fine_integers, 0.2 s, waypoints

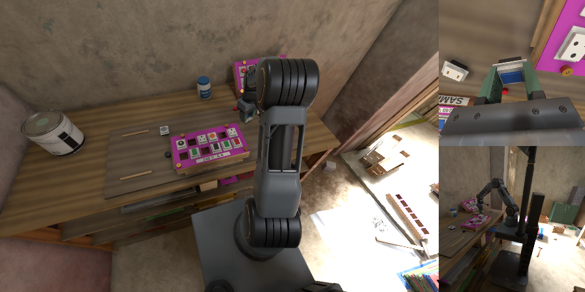R 523 -147 100, 1 1 -100, -34 94 1, 36. Base. Camera 9 145 677, 55 -17 -82, -30 -96 0
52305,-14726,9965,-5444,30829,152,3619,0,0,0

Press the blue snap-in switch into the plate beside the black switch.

51048,-12036,12958,-7583,30381,163,46,-3,0,4
